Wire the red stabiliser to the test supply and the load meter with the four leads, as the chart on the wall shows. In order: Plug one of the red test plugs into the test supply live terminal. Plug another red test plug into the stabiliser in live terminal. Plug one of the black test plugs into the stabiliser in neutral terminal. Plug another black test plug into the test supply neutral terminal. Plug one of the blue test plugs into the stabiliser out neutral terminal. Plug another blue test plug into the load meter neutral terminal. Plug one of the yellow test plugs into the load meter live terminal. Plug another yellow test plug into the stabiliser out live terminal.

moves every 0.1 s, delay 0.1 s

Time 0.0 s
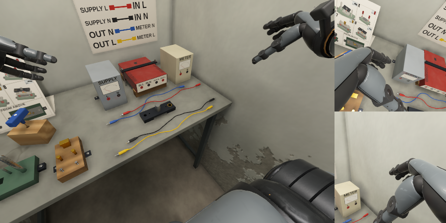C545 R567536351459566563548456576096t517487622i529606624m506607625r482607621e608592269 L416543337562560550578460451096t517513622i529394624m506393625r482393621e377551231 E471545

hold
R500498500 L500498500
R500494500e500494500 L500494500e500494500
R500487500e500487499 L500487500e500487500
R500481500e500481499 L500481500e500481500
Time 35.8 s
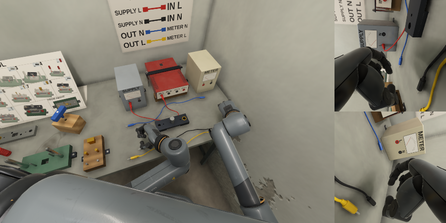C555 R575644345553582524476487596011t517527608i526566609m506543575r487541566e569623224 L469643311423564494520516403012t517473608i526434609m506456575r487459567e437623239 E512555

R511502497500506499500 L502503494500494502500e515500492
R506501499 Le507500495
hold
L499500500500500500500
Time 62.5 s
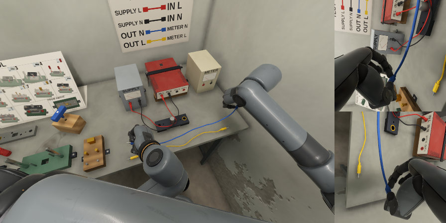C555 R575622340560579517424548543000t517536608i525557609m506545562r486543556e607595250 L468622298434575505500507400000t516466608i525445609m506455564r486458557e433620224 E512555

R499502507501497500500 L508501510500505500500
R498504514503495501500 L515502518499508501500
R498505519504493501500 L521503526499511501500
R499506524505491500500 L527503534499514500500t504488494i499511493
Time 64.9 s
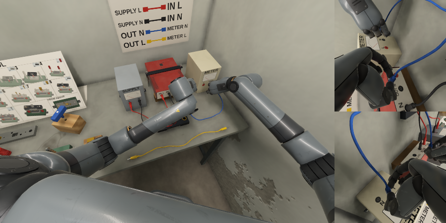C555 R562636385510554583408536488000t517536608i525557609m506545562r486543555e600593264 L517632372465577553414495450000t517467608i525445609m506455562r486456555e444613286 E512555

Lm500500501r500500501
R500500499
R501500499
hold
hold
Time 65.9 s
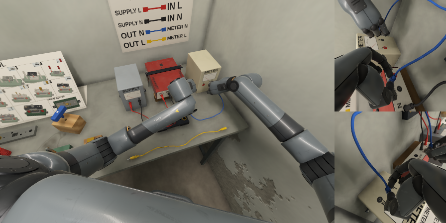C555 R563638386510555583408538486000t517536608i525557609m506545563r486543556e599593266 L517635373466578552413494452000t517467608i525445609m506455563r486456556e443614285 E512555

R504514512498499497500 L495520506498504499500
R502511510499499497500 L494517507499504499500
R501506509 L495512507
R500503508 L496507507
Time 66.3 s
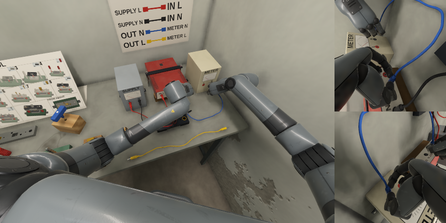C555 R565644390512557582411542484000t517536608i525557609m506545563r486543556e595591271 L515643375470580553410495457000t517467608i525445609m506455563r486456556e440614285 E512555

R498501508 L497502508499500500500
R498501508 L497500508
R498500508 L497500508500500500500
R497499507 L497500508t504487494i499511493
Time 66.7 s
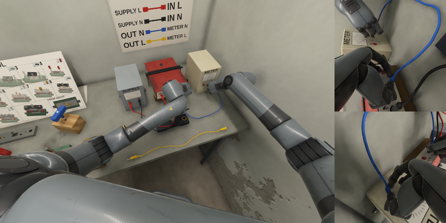C555 R564644394512557582411542484000t517536608i525557609m506545563r486543556e592590275 L514644379470580552410494457000t517467608i525445609m506455563r486456556e440613287 E512555

R497499506t503513493i499489494 L497500507t504485492i499513491
R497500506t503515491i499487492 L497500507t503483491i499515490
Rt504517490i499485491 Lt504481489i499517488
Rt504519488i499483489 Lt504479488i499518486
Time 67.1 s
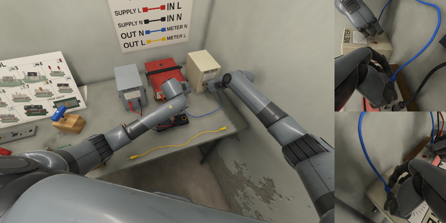C555 R563644396512557582411542484000t517536608i525557609m506545563r486543556e590590277 L513644381470580552410494457000t518467608i525445609m506455563r486456556e440612288 E512555

Rt504521487i498481488 Lt504477486i498520484
Rt505522486i499480487
L498501503
R498500503500500499500 L498501504
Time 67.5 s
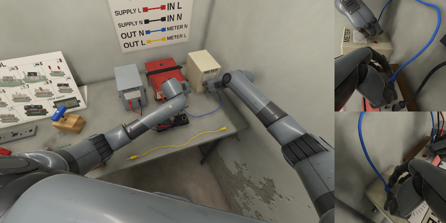C555 R563644396512557582411542484000t517536608i525557609m506545563r486543556e590590277 L513644381470580552410494457000t518467608i525445609m506455563r486456556e440612288 E512555

R497499504501500497500 L497501505
R496499505502500495500 L496501506
R496500506502500495500 L496501507
R495500507502500494500 L495501508
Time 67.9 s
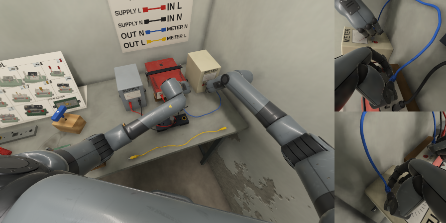C555 R563644396515555582413547485000t517536608i525557609m506545563r486543556e590590277 L513644381470580552410494457000t518467608i525445609m506455563r486456556e440612289 E512555

R495500507502500494500 L495501509
R495499508502500494500 L495501510
R495500509502500494500 L494501510
R494500510503500494500 L493502511
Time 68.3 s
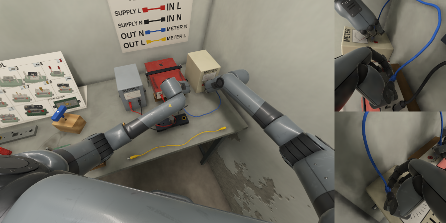C555 R562644397520552583417554486000t518536608i525557609m506545563r486543556e589590278 L513644382470580552410495457000t518467608i525445609m506455563r486456556e440612290 E512555

R494499510503499494500 L494502511
R495500509502499495500
R495500508502500496500 L494501510
hold
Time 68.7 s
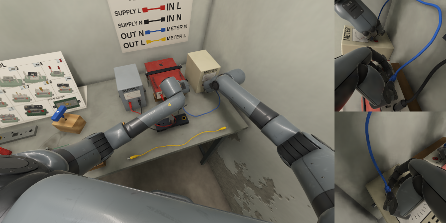C555 R562644399523548585422561487000t518536608i525557609m506545563r486543556e587590279 L512644383471580552410495457000t518467608i525445609m506455563r486456556e440612290 E512555

hold
L493502510
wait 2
R496500504 L494502507
R497500502 L495502503
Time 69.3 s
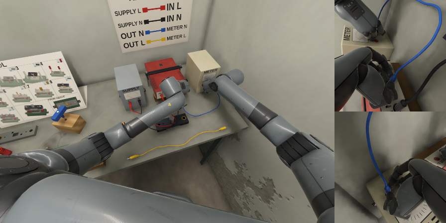C555 R562644399524546585423562488000t518536608i525557609m506545563r486543556e588591279 L512644383471580552410495457000t518467608i525445609m506455563r486456556e440612290 E512555

R498500498 L497502500
R499499496 L497501497
R499499495 L498501496
R500499495 L499501496
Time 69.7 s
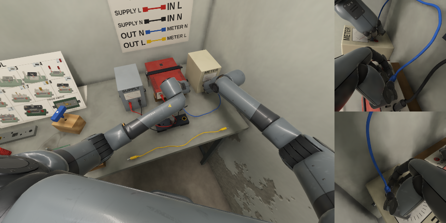C555 R562644396524546585423562488000t518535608i525557610m506545563r486543556e589591275 L513644381470580552410495457000t518466608i525445609m506455563r486456556e440612287 E512555

L499501496
R500499496
hold
Rt504522485
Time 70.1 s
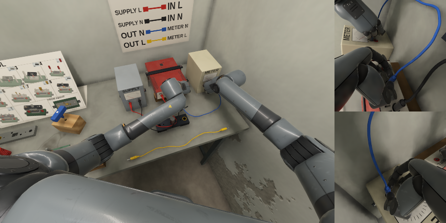C555 R563644396524546585423562488000t517536608i525557610m506545563r486543556e590591275 L513644380470580552410495457000t517466608i525444609m506455563r486456556e440612287 E512555

Rt503518489i499485489 Lt503483491i499516489
R499500497t501506497i500494497 L499501498t501494497i500506497
R499499499t501499500i500501500 L498501500t500501500i500499500
R498499500t501498500
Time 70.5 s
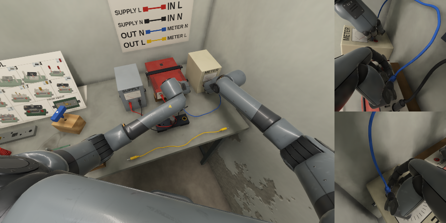C555 R563644396524546585423562488000t516536608i525557610m506545563r486543556e590591275 L513644381470580552410495457000t517466608i525444610m506455563r486456556e440612287 E512555

Rt501497500i500503500 Lt500503500i500498500
Rt500497500i500503500 Lt500503500i500498500
Rt500494500i501506500m500499505r500498504 L499500500t501506500i501493500m500501502r500501502
R499499497i500505499m500500506r500499505 L499498498t501503500i501492499m500501506r500502505
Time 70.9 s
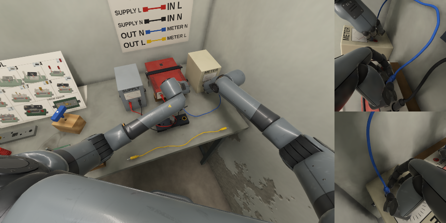C555 R562644397524546585423562488003t517533608i525560610m506545563r486543557e590591276 L512644381470580552410494457004t517469608i525441610m506455563r486457556e440612288 E512555

R498498492t500499499i500501499m500500506r500499505 L501495495t500499500i500497499m500502507r500503506
R499496487500501501500t500499499i500501499m500500506r500499505 L502493490500499500500t500500499i500499500m500501507r500502506
R500495483499503502500m500499505r500499505 L502491485501498500500t500501500m500500506r500501505
R501494480499506504500m500499504r500499504 L500491480501495499500
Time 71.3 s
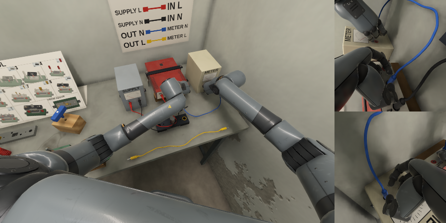C555 R562642392524547585422561489008t517529607i525563609m506544572r487541564e593593272 L513642378470580552410495456008t517470607i526436609m506457571r487460563e440613286 E512555

R501495478499509506500t500499500i500501500 L496492478502492498500t500501500r500500502
R502496480498512508500m500500501 L489495476503488497500m500500501
R502497481497514509500i500501500 L485497474503486497500t500501500i500499500r500500501
R502498482497515510500 L483498474503485497500
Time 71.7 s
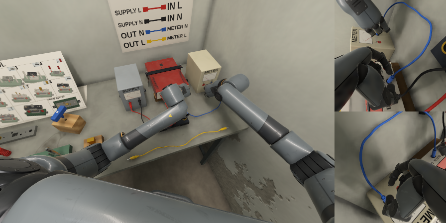C555 R563641384532552579415553499009t517528607i526564609m506544575r487540566e596597264 L509639368466579550417499444009t517472608i526436609m506456574r487460566e438618276 E512555

R502499482497515510500t500499500 L482499474503485497500
R501498482498515510500 L482499474503484497500
R502497482498515510500i500501500 L482499474503484497500t500501500i500499500
R502498482497515510500 L482498474504484497500
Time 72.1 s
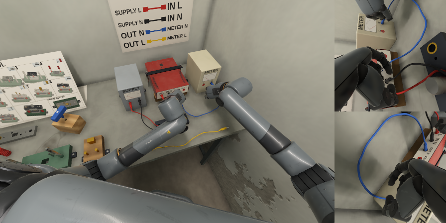C555 R564640375540560569410540517010t517528607i526565609m506544575r487540567e596602257 L502639357459579545432506427010t517472608i526435609m506456575r487460567e437622263 E512555

R502498482497515510500t500499500 L482499474504484497500
R502498482498515509500 L482499474503484497500
R502498483498515509500 L481499474503484497500
R502499482498515509500 L481499474503485498500
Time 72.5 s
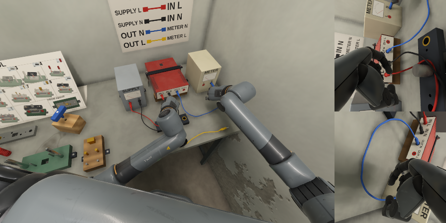C555 R565639367545569557411528536011t517527607i526566609m506544575r487540567e594607250 L494638345453579539451514414012t517473608i526434609m506456575r487460567e436623251 E512555

R502499482499515509500 L482500474502485498500e498500479
R502501481501515507500 L483501475501484499500e497499486
R502502481503515505500 L482503475501484501500e493499494
R502504481506515503500 L482505475500484502500e496499493
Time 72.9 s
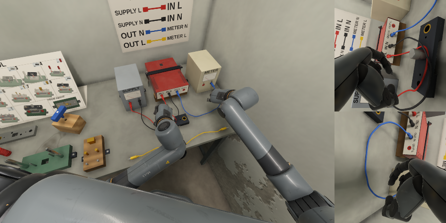C555 R566639359548575546419518556011t517527607i526566609m506544575r487540567e590612242 L486638334447579531472518406012t517473608i526434609m506456575r487460567e433623245 E512555

R501505481508516501500 L481506475499484503500e502500488
R501506479508516500500 L482506475498484503500e506500486
R501506479508516499500 L482506475498484503500
R502506480508516499500 L482505475498484503500
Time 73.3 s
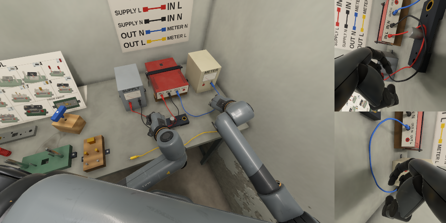C555 R567641351555572543432510572011t517527607i526566609m506544575r487540567e584617232 L478640324440578519492517402012t517473608i526434609m506456575r487460567e434623240 E512555

R502506481509516500500 L482506475498483503500
R502506480509516500500 L482506475498483503500e511498480
R501506480508516499500 L482506475498484503500e510497479
R501506480508516499500 L482506475498484503500
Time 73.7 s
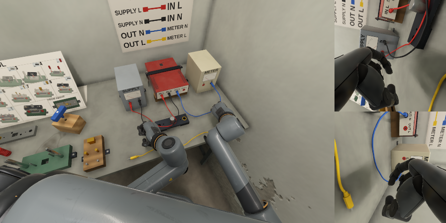C555 R568643341566566536454498589011t517527607i526566609m506544575r487540567e569622218 L469642311434575500518515403012t517473608i526434609m506456575r487460567e438622230 E512555

R501506481508515500500e480502481 L481506476498484503500
R501505483508514500500e493499486 L483505479499486502500
R502504486507512499500e497499490 L486504482499488502500
R503503489505509499500e499499494 L491503487499491502500
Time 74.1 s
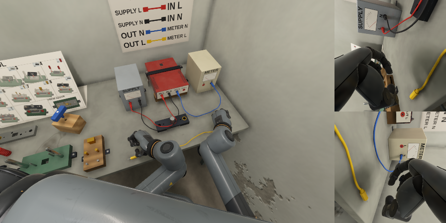C555 R569645334573563528475487596011t517527607i526566609m506544575r487540567e564623212 L462645300434573484538514409012t517473608i526434609m506456575r487460567e440621224 E512555

R501502493502506500500e502500498 L494502491499495501500
R500501497501503500500 L497501496
L499500499500499500500
L500500500
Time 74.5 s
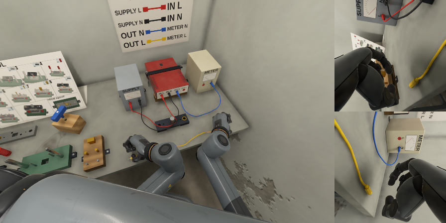C555 R570645331575562525482483597011t517527607i526566609m506544575r487540567e564623211 L459645297434572479544514411012t517473608i526434609m506456575r487460567e440620223 E512555

hold
L500501500t500499500i500501500
R500503501 L500503499t501497499i500503498m500500499r500500499
R500506502 L500506499t500498500i500502500m500500501r500500501
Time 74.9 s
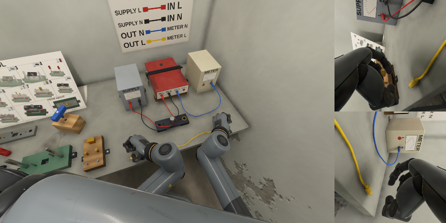C555 R570646331575562525482483597011t517527607i526566609m506544575r487540567e564623211 L459645297434572479544514411011t517473608i526435609m506456575r487460567e440620223 E512555

R501511502 L501512498t500498499i500502499m500499500r500500499
R502515502 L501516498500500501500t500496498i499504498m500500498r500500498
R502518502500501500500 L502519498t500500501i500500501m500500501r500500501
R501519502 L502519498t500501501i500499501m500500501r500500501
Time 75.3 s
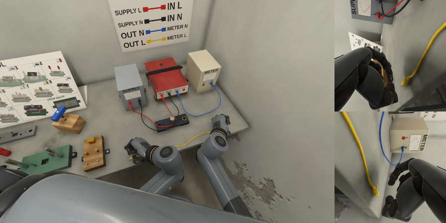C555 R570652332575561524482483597011t517527607i526566609m506544575r487540567e564623212 L460652296433571479544515411005t518469606i525438608m506456574r487460565e440620222 E512555

R500516502 L501516499i500498501
R500513501t500502500i500497500 L500513500t500499500i500503500
R500508500t500504500i499495500 L500509500t500495500i500505500
R500505499 L500505500
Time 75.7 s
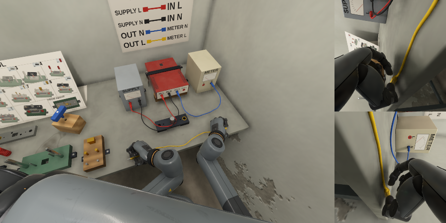C555 R570657332575561524483483597008t517528607i525563609m506544575r487540567e564623213 L460658295433571479544515411005t517469607i525440609m506456575r487460567e440620221 E512555

Rt500503500i499495500 L500502500i500505500
Ri499495500 Lt500501500i500505500
R500501500t500502500 Lt500503500i500503500
R501501500t500502500i499495500 Lt501495497i500505496m500500499r500500499
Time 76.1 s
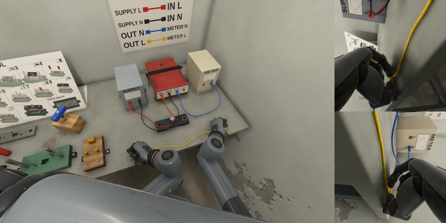C555 R570658332575561524483483597003t517531607i525559609m506544575r487540567e564623213 L460658296433572479544515411001t517467608i525444609m506456575r487460567e440620222 E512555

Rt500503501i499495500 Lt502486493i499510492m500500497r500500497
R501501499t500504500i499495500 L500499500t503481490i499515489
R501496499t501503498i500496497 L501494500m500500497r500500497
R501490499t502512494i499489492m500500497r500500498 L501488500t503484493i499513492m500500497r500500497
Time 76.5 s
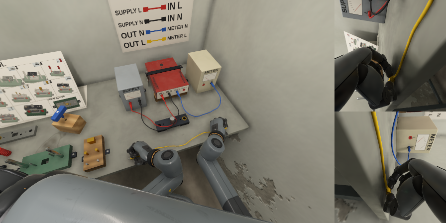C555 R570657332575561524483483597000t517533608i525555610m506544575r487540567e564623213 L460658296434572479544515411000t516466607i525444608m506456572r487460564e440620221 E512555

R501485500t504518489i499484487r500500497 L500485500t503489496i499510495m500500497r500500497
R500485500t503514493i499487491m500500497 L499486500i499509495m500500497r500500497
R499490500t502509495i499491494m500500497r500500497 L499491500t503490495i499510494m500500497r500500497
Rm500500497r500500497 L500496500m500500497
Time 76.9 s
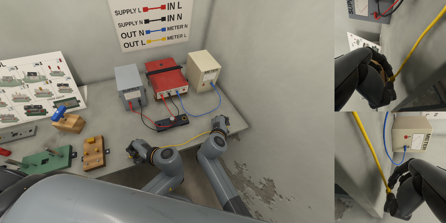C555 R570652332575562524483483597000t517533607i525555609m506544571r487540564e564623212 L460652296434572479544515411000t516466608i525444609m506456568r487460560e440620221 E512555

Rm500500497r500500497 Lm500500497r500499498
Rm500500497r500500497 L500500500
R500499501 L500500500500501500500m500499498r500499499
R499498503499498500500t502509496m500500497r500501497 L502498503500502500500
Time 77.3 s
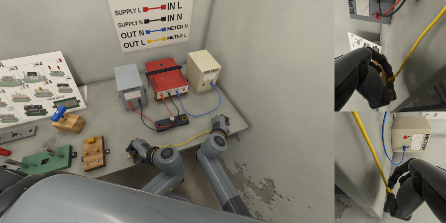C555 R570652332575562524483484597000t517533607i525555609m506544567r487541560e564623212 L460652296433572479544515411000t516466608i525444609m506456565r487459558e440620221 E512555

R498496505497496501500 L506496507500504499500m500499498r500499499
R497493508495493501500 L511493513500508499500
R496490512494489501500m500501498r500501499 L515489519501512498500
R495487516493486502500 L518486523501515497500
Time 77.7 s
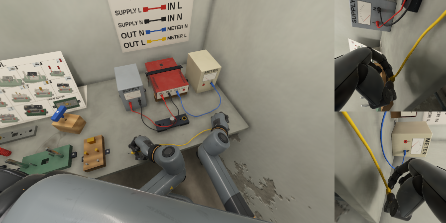C555 R569649336572564528473489596000t517533607i525555609m506544565r487542557e566623215 L464649301433573487534514407000t516466608i525444609m506455563r486458557e440621225 E512555

R495486518492484502500t502510495r500501499 L521485526501517497500e495504520
R494485519491484502500t503513494i499489492 L522484528501518497500
R494485519491484503500t503515493i499487491 L522483529502518497500t503489495i499511493r500499500
R494484519491483503500t504517491i499485489 L522483529502518497500
